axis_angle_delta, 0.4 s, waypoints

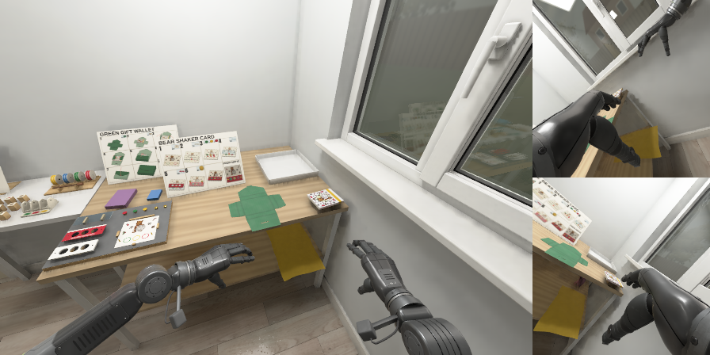R 399 -254 941, 59 4 -81, 80 7 59, 96, tips 15 -12 123, 21 106 124, 4 106 125, -13 107 122, -28 104 102. L 414 90 897, 29 -46 -84, -45 71 -55, 96, tips 15 12 123, 21 -106 124, 4 -106 125, -13 -107 122, -28 -104 102. Base. Head 0 33. Camera 82 0 1454, 83 0 -55, 0 -100 0

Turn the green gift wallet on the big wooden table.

right position: 0.0 0.0 0.0; thumb: 0.0 0.0 0.0
left position: 0.0 0.0 0.0; rotation: -0.91 0.32 -0.28 0.1
base: 9.0 6.2 0.4
